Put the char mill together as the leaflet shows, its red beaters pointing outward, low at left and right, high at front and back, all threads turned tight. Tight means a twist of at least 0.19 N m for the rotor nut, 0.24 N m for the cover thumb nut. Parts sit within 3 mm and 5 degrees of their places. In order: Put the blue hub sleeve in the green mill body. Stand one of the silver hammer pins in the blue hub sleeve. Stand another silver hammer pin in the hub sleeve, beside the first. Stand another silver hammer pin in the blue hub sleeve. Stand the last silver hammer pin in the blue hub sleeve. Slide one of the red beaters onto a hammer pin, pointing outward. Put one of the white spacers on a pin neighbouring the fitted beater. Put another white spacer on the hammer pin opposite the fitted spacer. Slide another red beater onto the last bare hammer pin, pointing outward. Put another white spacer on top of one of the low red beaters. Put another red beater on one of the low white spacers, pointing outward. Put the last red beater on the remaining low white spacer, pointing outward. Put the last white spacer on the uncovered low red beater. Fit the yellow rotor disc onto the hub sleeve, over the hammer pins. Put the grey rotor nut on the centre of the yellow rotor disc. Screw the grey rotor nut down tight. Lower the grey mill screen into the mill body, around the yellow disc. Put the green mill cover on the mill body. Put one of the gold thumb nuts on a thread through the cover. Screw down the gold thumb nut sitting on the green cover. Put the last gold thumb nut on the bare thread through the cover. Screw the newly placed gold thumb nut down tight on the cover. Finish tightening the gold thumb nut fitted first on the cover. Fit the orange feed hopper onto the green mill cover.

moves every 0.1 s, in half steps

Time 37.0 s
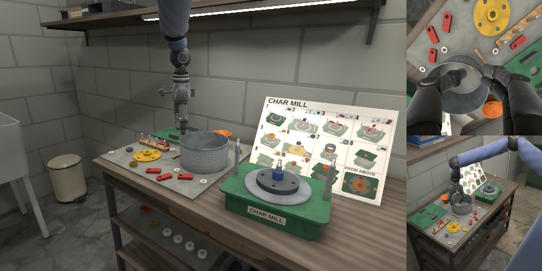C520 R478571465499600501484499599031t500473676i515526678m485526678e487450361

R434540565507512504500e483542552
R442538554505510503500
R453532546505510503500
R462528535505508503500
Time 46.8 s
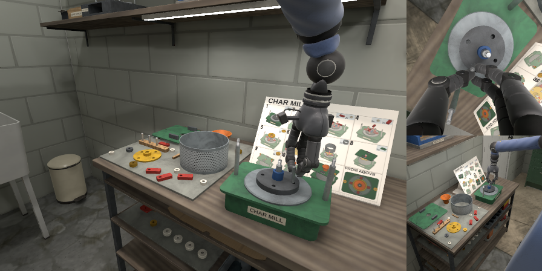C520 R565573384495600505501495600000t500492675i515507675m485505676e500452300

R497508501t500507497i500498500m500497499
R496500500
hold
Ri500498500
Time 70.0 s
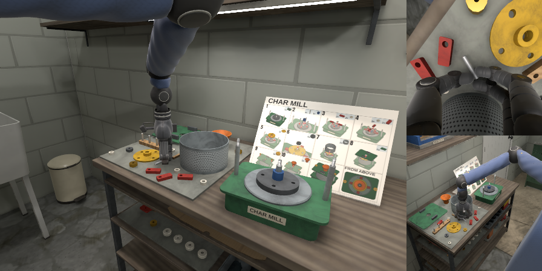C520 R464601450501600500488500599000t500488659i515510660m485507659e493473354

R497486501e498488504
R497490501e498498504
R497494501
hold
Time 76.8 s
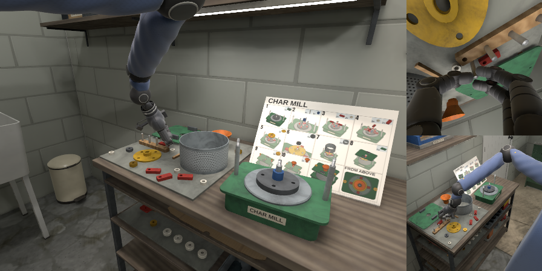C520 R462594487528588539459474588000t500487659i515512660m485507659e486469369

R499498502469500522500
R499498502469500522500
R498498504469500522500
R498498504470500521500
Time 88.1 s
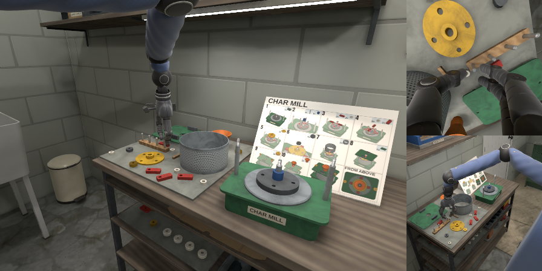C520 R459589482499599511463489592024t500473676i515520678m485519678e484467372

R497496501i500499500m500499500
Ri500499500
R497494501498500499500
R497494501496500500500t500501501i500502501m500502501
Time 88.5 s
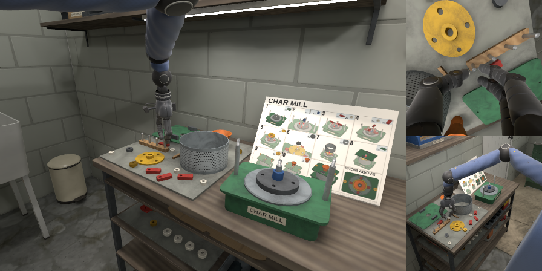C520 R459588482499599511463489592018t500478676i515519677m485518678e483466373

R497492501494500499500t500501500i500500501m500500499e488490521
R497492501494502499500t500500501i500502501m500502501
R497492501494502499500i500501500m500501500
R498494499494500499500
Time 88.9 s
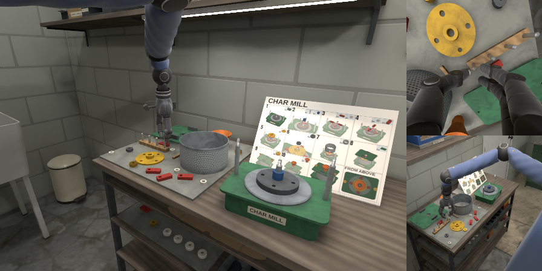C520 R460587482499600507464494593020t500478677i515520678m485520678e481464376

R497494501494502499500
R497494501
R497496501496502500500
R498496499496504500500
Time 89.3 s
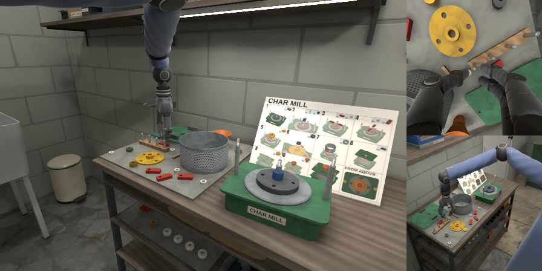C520 R460586482499600503465497594020t500478677i515520678m485520678e479464379

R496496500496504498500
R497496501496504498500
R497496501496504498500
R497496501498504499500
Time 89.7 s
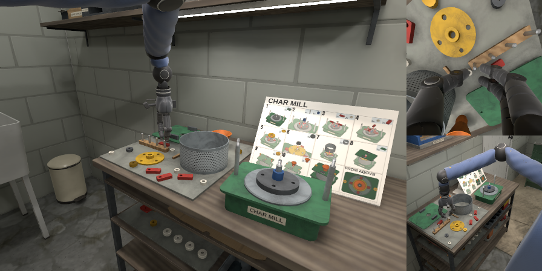C520 R460586482500600500468500595020t500478677i515520678m485520678e478463381

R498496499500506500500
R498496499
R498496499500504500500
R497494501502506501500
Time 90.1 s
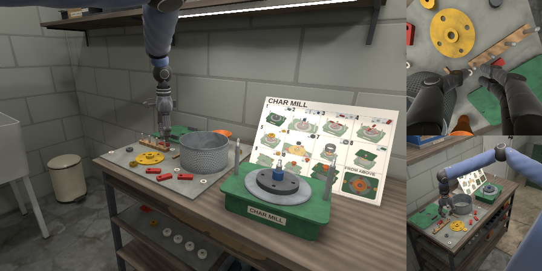C520 R460586482500600500472500596020t500478677i515520678m485520678e478464381

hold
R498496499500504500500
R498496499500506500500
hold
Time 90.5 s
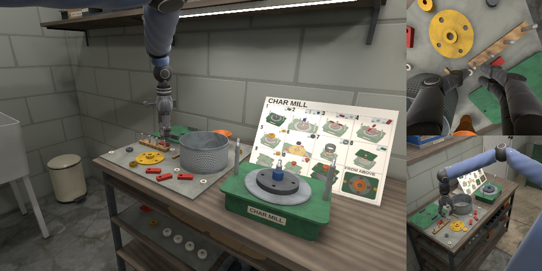C520 R460585482499600501476499597020t500478677i515520678m485520678e479464380

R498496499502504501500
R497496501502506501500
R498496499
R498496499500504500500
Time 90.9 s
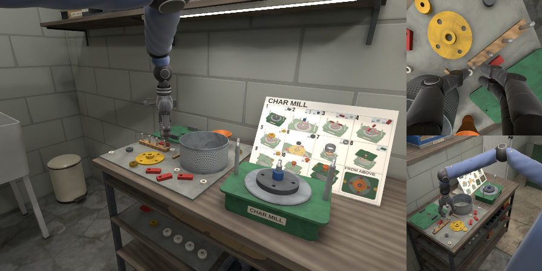C520 R460585482499600502479498598020t500478677i515520678m485520678e480465379

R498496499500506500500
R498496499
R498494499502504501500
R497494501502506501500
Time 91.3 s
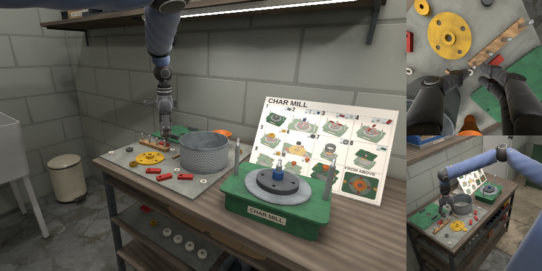C520 R460585482499600503482497598020t500478677i515520678m485520678e480465378

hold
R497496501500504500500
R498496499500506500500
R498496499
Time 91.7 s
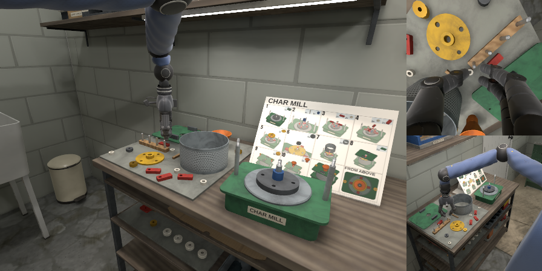C520 R460584482498600503486497599020t500478677i515520678m485520678e480465377

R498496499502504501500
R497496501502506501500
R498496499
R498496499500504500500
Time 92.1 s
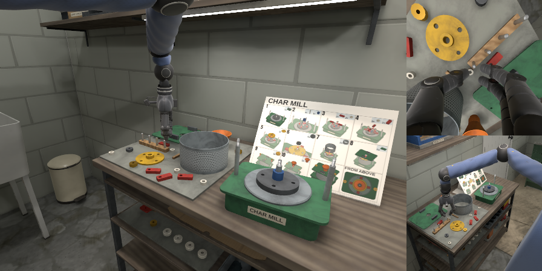C520 R460584482498600504489496599020t500478677i515520678m485520678e481466377

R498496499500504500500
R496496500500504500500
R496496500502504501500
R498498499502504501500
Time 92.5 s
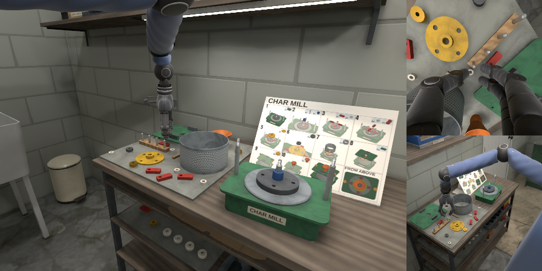C520 R460584482497600504492495600020t500478677i515520678m485520678e482466376

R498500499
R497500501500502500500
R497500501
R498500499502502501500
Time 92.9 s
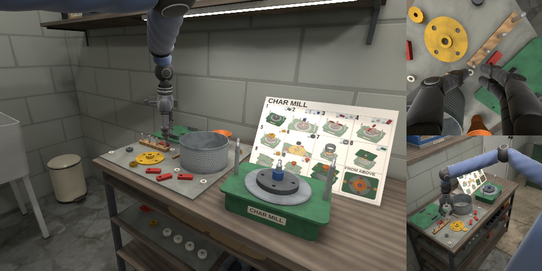C520 R460584482497600505494495600020t500478677i515520678m485520678e482467376

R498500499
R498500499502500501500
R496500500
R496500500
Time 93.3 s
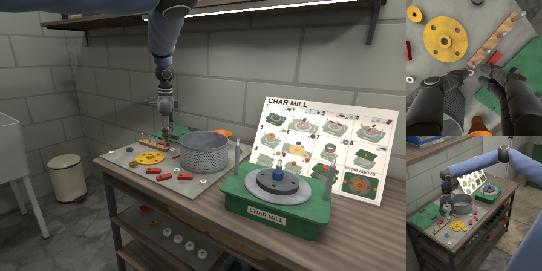C520 R461585482496600506495494600020t500478677i515520678m485520678e483468374

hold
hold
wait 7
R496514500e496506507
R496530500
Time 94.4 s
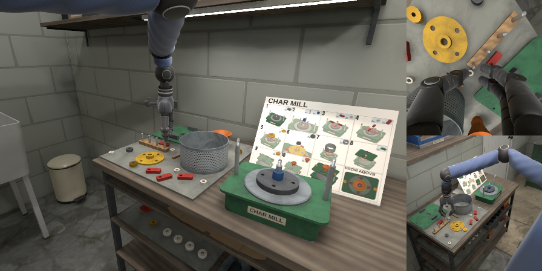C520 R460586482496600506495494600020t500478677i515520678m485520678e482468375

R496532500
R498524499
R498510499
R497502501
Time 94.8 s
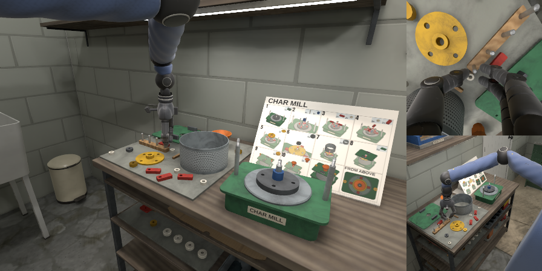C520 R460592482496600506495494600020t500478677i515520678m485520678e482471375

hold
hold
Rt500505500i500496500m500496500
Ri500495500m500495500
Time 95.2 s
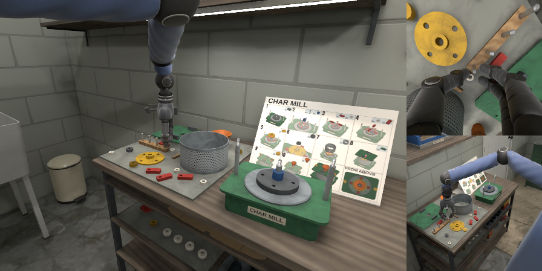C520 R460592482496600506495494600016t500480677i515519678m485518678e482471376

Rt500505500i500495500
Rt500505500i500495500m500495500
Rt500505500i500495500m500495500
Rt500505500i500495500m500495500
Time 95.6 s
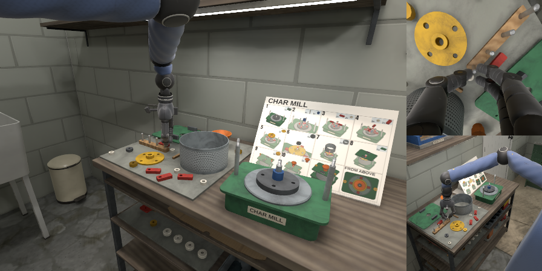C520 R460592482496600506495494600004t500486677i515513678m485513678e482471376

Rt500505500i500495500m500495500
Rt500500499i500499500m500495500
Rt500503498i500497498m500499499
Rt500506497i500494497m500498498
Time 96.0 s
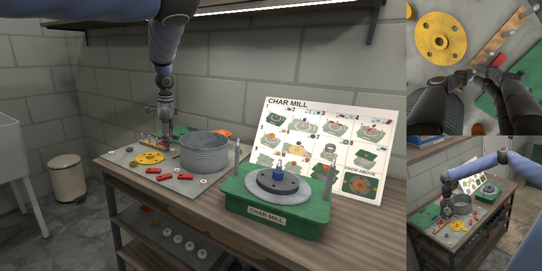C520 R460592482496600506495494600000t500487676i515512678m485508677e482471376

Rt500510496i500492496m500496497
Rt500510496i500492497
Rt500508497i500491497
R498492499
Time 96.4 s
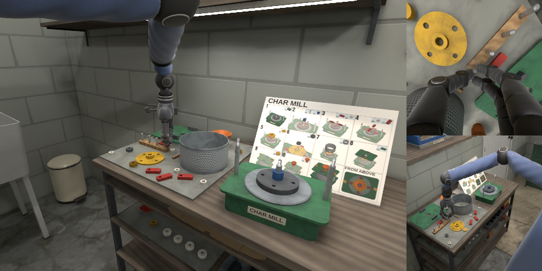C520 R460592482496600506495494600000t500490676i515513678m485505675e482471376

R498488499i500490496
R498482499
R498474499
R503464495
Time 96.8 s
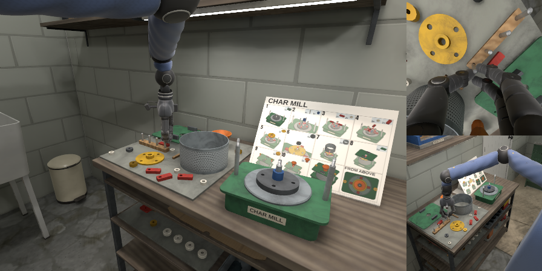C520 R460588482496600506495494600000t500490676i515513678m485505675e482469375

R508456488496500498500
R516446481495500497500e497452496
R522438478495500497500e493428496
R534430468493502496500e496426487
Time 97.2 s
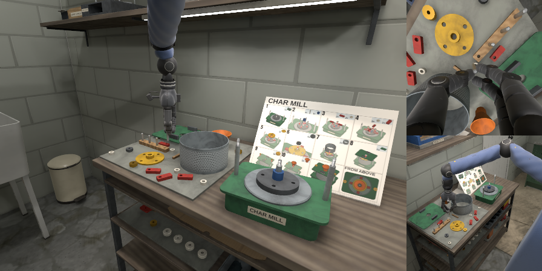C520 R465576477498600503495497600000t500490676i515513678m485505675e483458372

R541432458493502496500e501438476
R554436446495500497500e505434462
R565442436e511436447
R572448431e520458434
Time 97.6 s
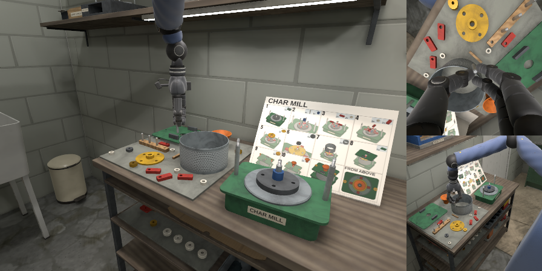C520 R479563465500600501495499600000t500490676i515513678m485505675e484443363

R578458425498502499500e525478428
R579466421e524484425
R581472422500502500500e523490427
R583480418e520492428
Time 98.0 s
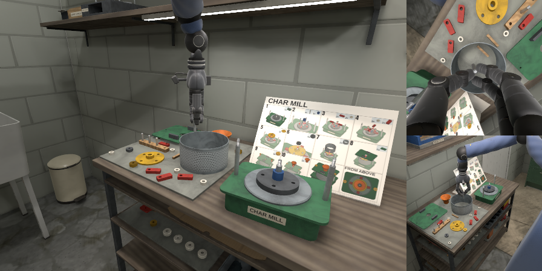C520 R497557448500600501497499600000t500490676i515513678m485505675e490438345

R586484418498502499500
R584486417
R585484415498502499500e513498433
R585484415e511498438
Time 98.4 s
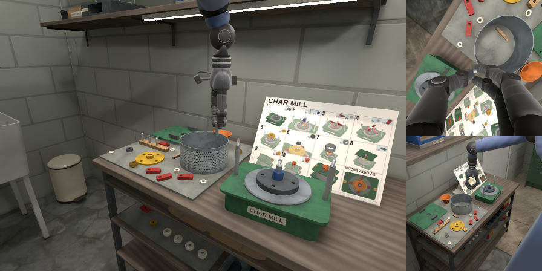C520 R516554429500600500498500600000t500490676i515513678m485505675e494437328

R586484418e509500442
R586486418498502499500e507504445
R584482417e504500451
R583480418e503500454
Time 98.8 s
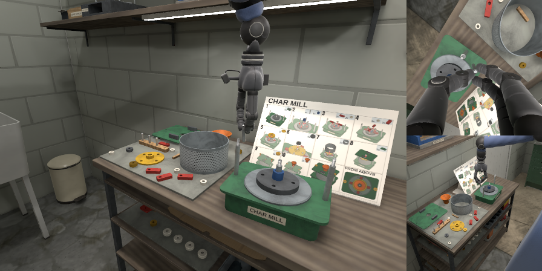C520 R536551411499600500498500600000t500490676i515513678m485505675e495436315

R579476421500502500500i500489496e504502462
R574482427e503508463
R569490434503502499500e504510469
R559508440e507526472
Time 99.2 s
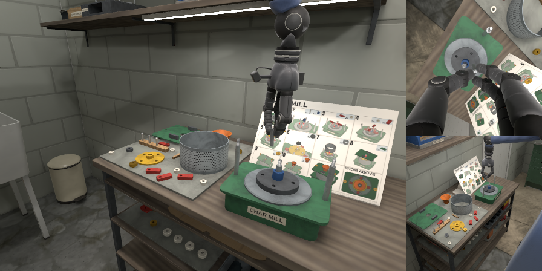C520 R553549396499600502500498600000t500490676i515512678m485505675e496436305

R552520445502500501500
R542532456504500502500
R536536464
R524544474503502499500
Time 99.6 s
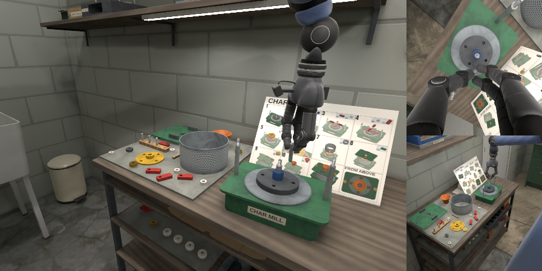C520 R562557387497600504500496600000t500490676i515512678m485505675e497442300

R515548483
R509548487502500501500
R506540492
R503528495503500499500
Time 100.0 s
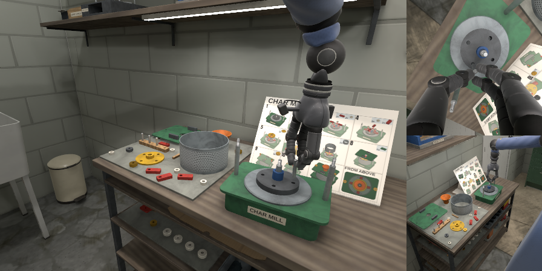C520 R565568384496600505500495600000t500490676i515512678m485505675e499449299

R499512497
R496502498
R496498500
hold
hold
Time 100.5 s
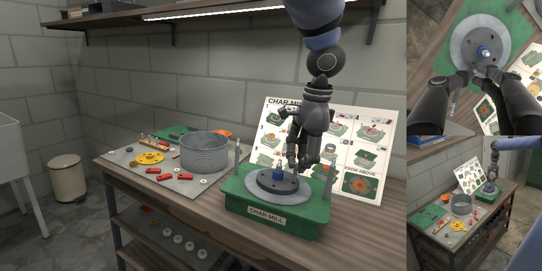C520 R565569384497600506500494600000t500490676i515512678m485505675e499451298

hold
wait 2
R498500499504500504500t500506498i500488495
R498504499507500508500
R499504497
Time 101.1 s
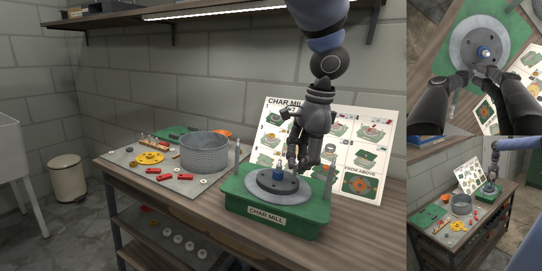C520 R565570384494599509501491600000t500489676i515512678m485505675e499452297

R498500499
R497498501
R496498500500500500500
R496502500
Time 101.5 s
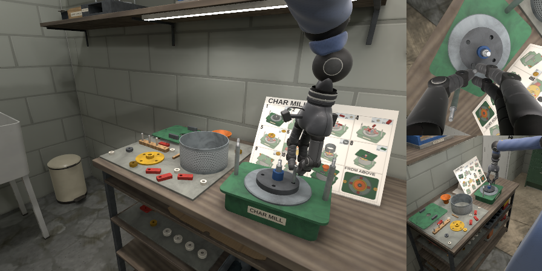C520 R565571384493599509501491600000t500489676i515512678m485505675e500453297

R497504501
R497506501e502506514
R496508500
R496508500
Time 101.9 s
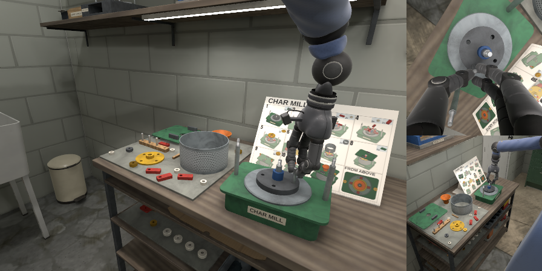C520 R565573384493599509501491600000t500489676i515512678m485505675e500453298

R497508501
R497506501
R496504500
hold
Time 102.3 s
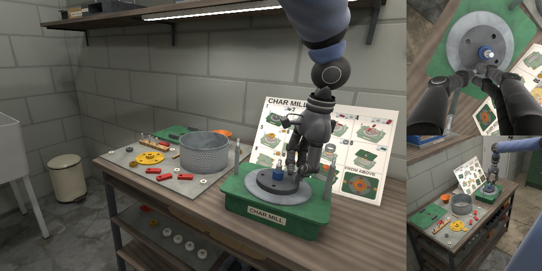C520 R565575384493599509501491600000t500489676i515512678m485505675e500454298

hold
Rt500505498i500491496m500499500
Rt500502499i500497499
Rt500499500i500501500m500501500
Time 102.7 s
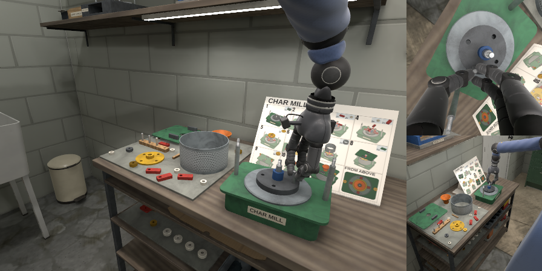C520 R565575384493599509501491600000t500489676i515512678m485505675e500454298

Rt500498500i500502500m500503500
Rt500496500i500503500m500504500
Rt500496500i500504500m500505500
Rt500490500i500508500m500510502
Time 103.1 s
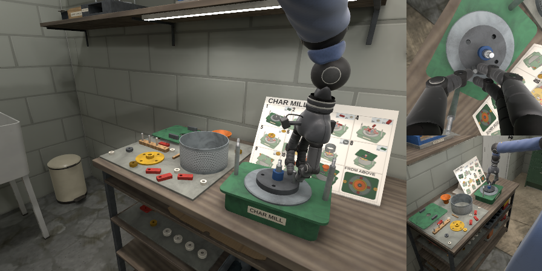C520 R565575384493599509501491600004t500486676i515516679m485508675e500454298

Rt500492500i500505500m500511502
Rt500495500m500509502
hold
hold
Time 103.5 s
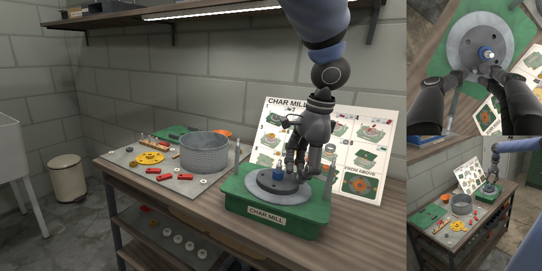C520 R565575384493599509501491600019t500478677i515521679m485519678e500454298

hold
Rm500501500
R497494501
R497488501
R495478502
R491468504
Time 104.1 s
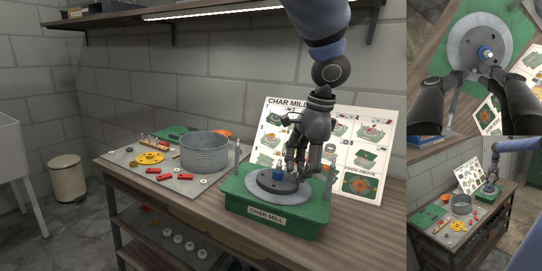C520 R565573384493599509501491600020t500478677i515521679m485520678e500453297

R486460511498500499500
R479456516495500497500
R469456527494500495500
R460456536492500494500e496472531
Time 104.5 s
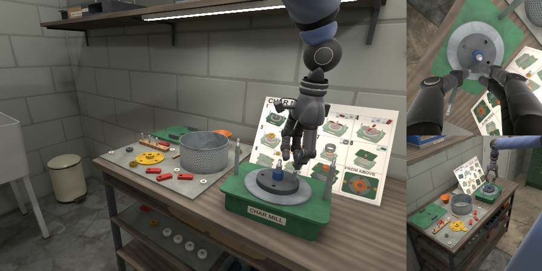C520 R561565388495600507501493600020t500478677i515521679m485520678e499449298

R450456547490500493500e494466544
R438458556490498493500
R429466563493498496500
R423474569
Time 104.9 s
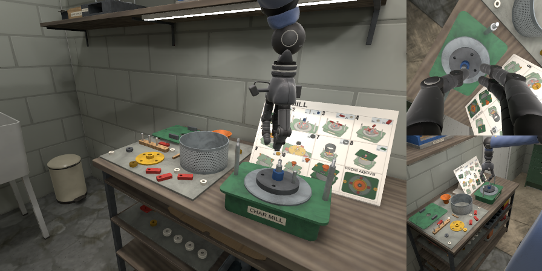C520 R549557399500600501500499600020t500478677i515521679m485520678e497441305

R418486575e497494550
R412496577500498500500e497498555
R410500582e497502556
R409504580e497506561
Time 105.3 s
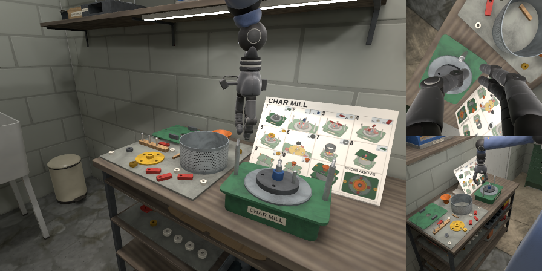C520 R531556416501600500499500600020t500478677i515521679m485520678e496439316

R408506582e495506564
R411512581
R411518581502498501500
R411524581e492522574
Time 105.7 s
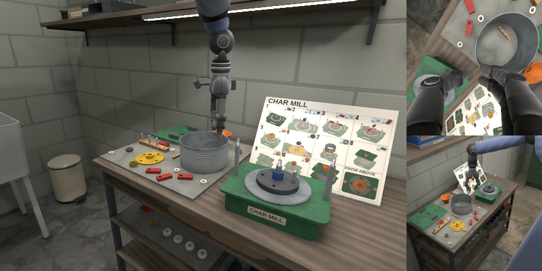C520 R511559433501600500498500600020t500478677i515521679m485520678e495441330

R411526581499498502500e487520581
R410524582e484522581
R409526580502498501500e483526579
R412526579e480526580
